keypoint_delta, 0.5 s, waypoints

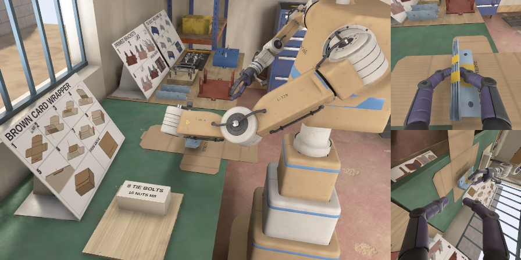R 171 549 1193, -62 50 -61, -16 -84 -52, 28, tips 0 -22 146, 0 22 147. L 0 609 999, 15 57 81, 98 0 -18, 7, tips 0 11 145, 0 -13 146. Base. Camera 664, 1 52 85, 100 -2 0

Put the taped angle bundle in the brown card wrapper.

R500500500500503502499495498t500500500i500501500 L499518499493499501507499499t500491496i500514494 B500500500
